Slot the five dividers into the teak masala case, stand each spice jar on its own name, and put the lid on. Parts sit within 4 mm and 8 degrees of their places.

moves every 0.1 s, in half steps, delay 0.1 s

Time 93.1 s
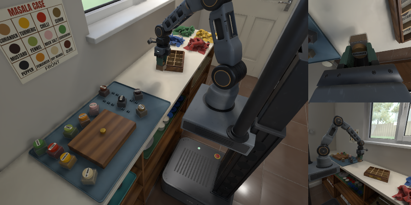C544 R514643491500600499550500587035e559540441

R513512632502462501500
R511514627502464501500
R509516610502470499500
R509516589502476499500
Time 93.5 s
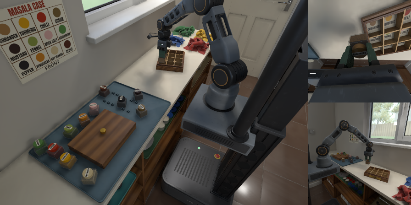C544 R516646521500600499524500597035e555552460

R505514557500486500500
R501512534500494500500
R500506515
R501502504502498501500
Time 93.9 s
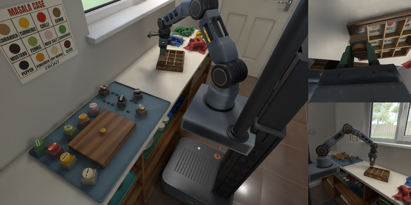C544 R517648529501600499517500599035e554557465

R500500500
hold
hold
R500508500
R500516500
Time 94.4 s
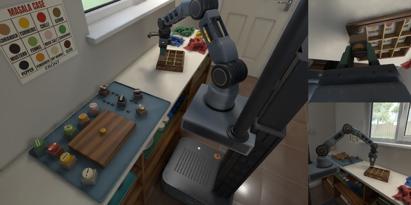C544 R517648529500600500517500599035e554557465

R500526500
R500534500
R500538500
R500538500
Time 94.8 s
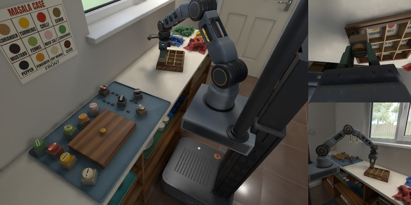C544 R517653529500600500517500599035e554559467

R500538500
R500538500502500501500
R500530500
R500518500
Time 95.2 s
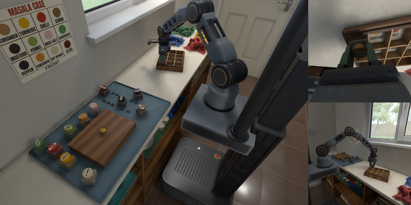C544 R517661529500600500517500599035e552563469

R500508500
R500504500500500500510
R500502500500500500508
hold
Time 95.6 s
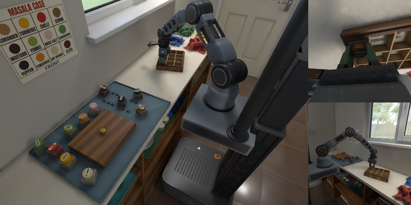C544 R517664529500600501516499599035e552564470

hold
hold
hold
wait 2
R500494500
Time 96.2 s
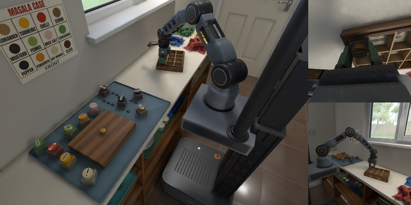C544 R517664529500600501516499599043e552564470

R500486500
R499474498
R498466493500504500500
R490460476500510500500
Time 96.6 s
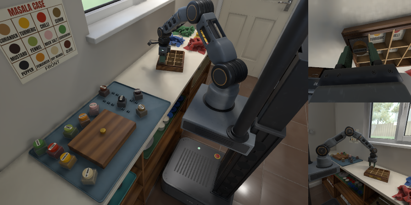C544 R517660529500600501517499599043e552562469

R481460455500516500503
R468468429498524499500
R459476408498534499504
R451486391500540500500
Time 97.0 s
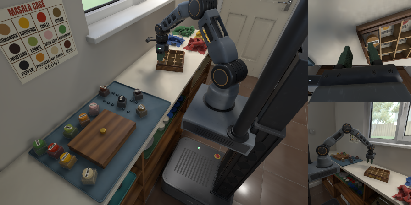C544 R512653518500600501531499595046e552555462

R448490382500544500500
R446494379498544499500
R446498379498544499504
R446502379498544501500
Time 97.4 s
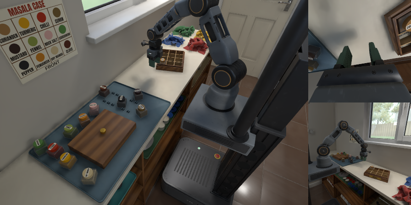C544 R500651491501600501562499579051e548547446

R447504377498544501500
R446506379498544499500
R448510380498544499500
R449516384499542502500
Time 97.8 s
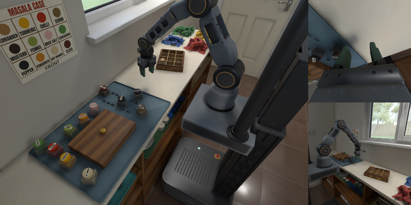C544 R490652468501600501581499558051e545545438

R453520394499536502500
R460524412498528499500
R469524433498518499500
R481522457498510501500
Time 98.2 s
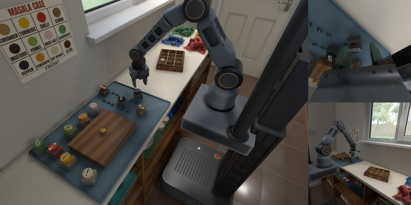C544 R481656448501600501593499537051e539546430

R489514478
R496508493
R499502498500500500500
hold
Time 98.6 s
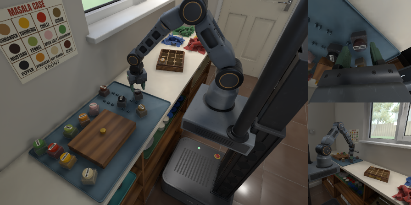C544 R479659444500600500594500534051e536548428

R500500500
hold
R499506502
R500512500500500500496
R500520500
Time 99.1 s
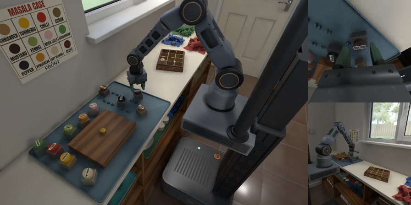C544 R479659444500600500594500534051e536548428

R500524500500500500494
R500522500
R500516500
R500508500
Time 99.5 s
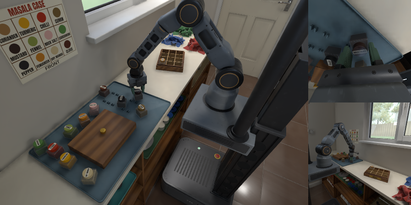C544 R479664444500600500594500534045e534550429

R500504500500500500481
hold
hold
hold
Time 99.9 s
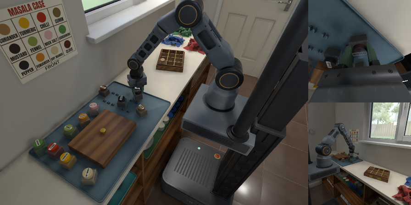C544 R479665444500600500594500534036e533551429

hold
R500492500
R500478500
R502458501
R503442503
